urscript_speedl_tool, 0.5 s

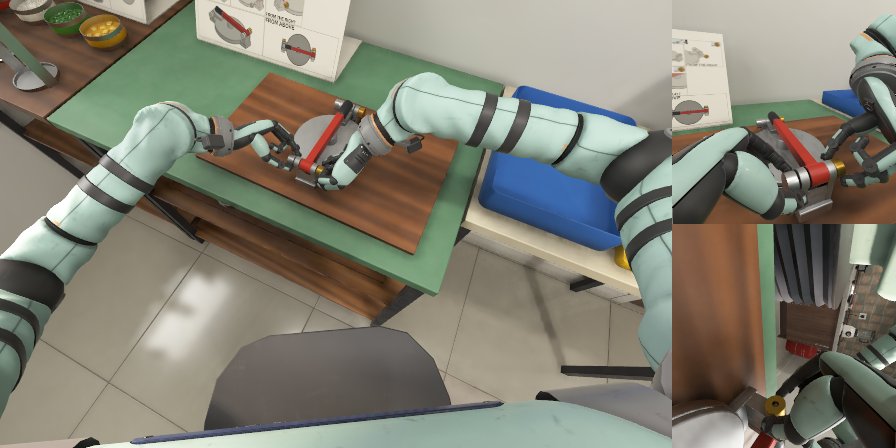R -19 437 317, -61 68 42, -44 15 -89, 12, tips 12 21 105, 13 54 105, 6 37 58. L -78 436 347, 68 67 -30, -45 5 -89, 12, tips 13 -22 104, 13 -56 106, 6 -37 58. Base. Head -5 54. Camera 503, 1 90 43, 100 -1 0

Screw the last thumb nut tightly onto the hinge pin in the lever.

speedl(in_tool([0.003, 0.006, 0.003, 1.32, 0.00, -1.41]), a=5) # right
rq_move(214) # right
set_thumb([0.002, 0.001, 0.000]) # right
set_index([-0.002, 0.001, 0.002]) # right
set_middle([-0.002, 0.000, 0.010]) # right
speedl(in_tool([-0.004, -0.005, 0.003, -1.20, -0.01, -1.30]), a=5) # left
rq_move(224) # left
set_thumb([-0.002, -0.006, 0.000]) # left
set_index([0.000, 0.010, -0.002]) # left
set_middle([-0.002, 0.000, 0.009]) # left
set_base([0.000, 0.000, 0.000])
set_head([0.00, 0.00])
